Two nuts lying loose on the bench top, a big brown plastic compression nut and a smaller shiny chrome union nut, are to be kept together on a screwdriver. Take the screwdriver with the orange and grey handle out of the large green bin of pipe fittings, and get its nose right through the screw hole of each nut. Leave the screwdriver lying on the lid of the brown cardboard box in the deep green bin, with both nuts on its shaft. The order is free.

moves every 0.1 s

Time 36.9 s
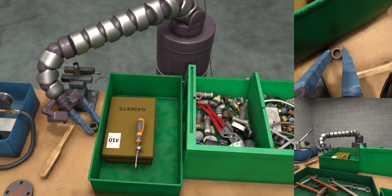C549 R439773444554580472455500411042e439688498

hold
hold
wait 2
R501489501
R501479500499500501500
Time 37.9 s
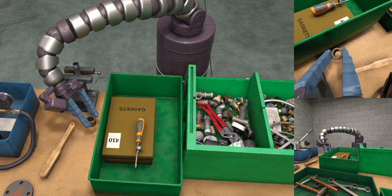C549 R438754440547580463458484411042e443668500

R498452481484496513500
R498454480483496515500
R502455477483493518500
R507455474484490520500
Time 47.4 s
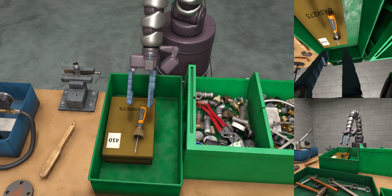C549 R500720437494584446600501491057e515607515

hold
hold
hold
hold
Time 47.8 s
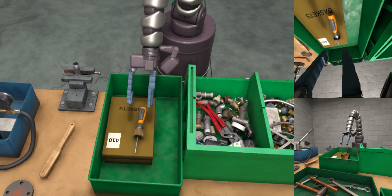C549 R500720437494584446600501491057e515607515

done
